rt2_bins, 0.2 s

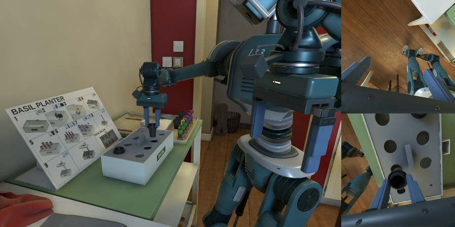R 381 -188 160, 0 0 -100, 83 -56 0, 34. L 253 329 293, 0 -1 -100, 0 -100 1, 110. Base. Camera 507 589 447, -24 -92 -30, -97 25 0

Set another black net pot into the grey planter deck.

0 147 160 128 128 128 128 184 128 128 128 128 128 128 0 128 128 128
